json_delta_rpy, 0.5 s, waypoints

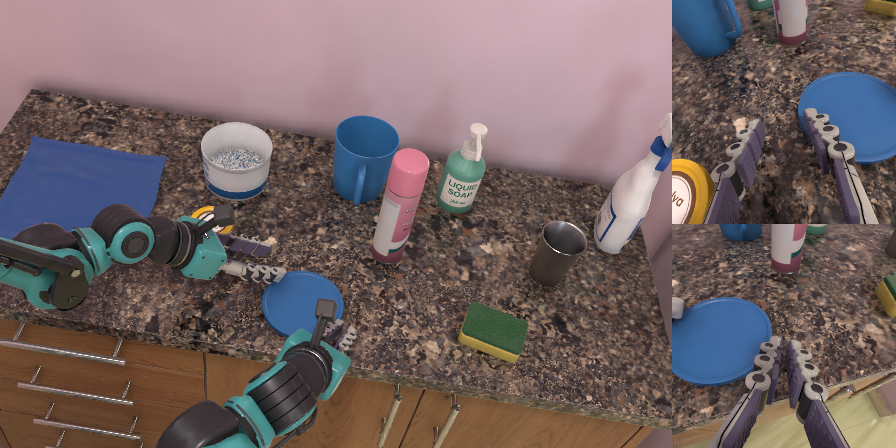R 695 -31 33, 73 37 -57, 38 -92 -10, 8. L 680 143 32, 80 -17 -58, -17 -98 6, 46. Camera 252 -412 903, 48 47 -74, 78 -61 12

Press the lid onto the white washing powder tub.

{"right": {"position": {"x": -1.5, "y": 13.5, "z": -11.6}, "rotation": {"roll": -0.1, "pitch": 0.2, "yaw": 0.0}, "grip": 0.00}, "left": {"position": {"x": 1.5, "y": -13.6, "z": -11.2}, "rotation": {"roll": 0.0, "pitch": 0.0, "yaw": -0.4}, "grip": 0.00}}
